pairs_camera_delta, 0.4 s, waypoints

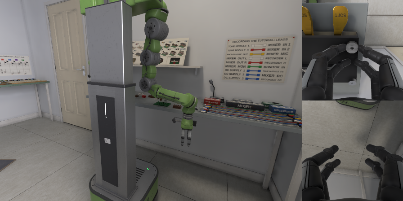R 213 248 867, -2 97 24, 23 -23 94, 60, tips 18 -38 147, 18 38 147, -18 38 147, -18 -38 147. L -614 -158 1565, 1 95 30, -88 -13 45, 22, tips 18 17 146, 18 -20 147, -18 -11 145, -18 11 145. Base. Camera 1107, 2 -97 -24

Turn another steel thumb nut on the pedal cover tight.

R: position x=+0 y=+0 z=+0 rotation rx=+0.0 ry=+0.0 rz=+0.1 thumb thumb_x=+0 thumb_y=+0 thumb_z=+0 index index_x=+0 index_y=+0 index_z=+0 middle middle_x=+0 middle_y=+0 middle_z=+0 ring ring_x=+0 ring_y=+0 ring_z=+0 | L: position x=+10 y=+2 z=-12 rotation rx=-1.2 ry=+50.6 rz=+12.5 grip=-15 thumb thumb_x=+0 thumb_y=-2 thumb_z=+0 index index_x=+0 index_y=+6 index_z=-2 middle middle_x=+0 middle_y=-3 middle_z=+1 ring ring_x=+0 ring_y=+3 ring_z=+1 | base forward=+0 left=+0 turn_left=+0.0
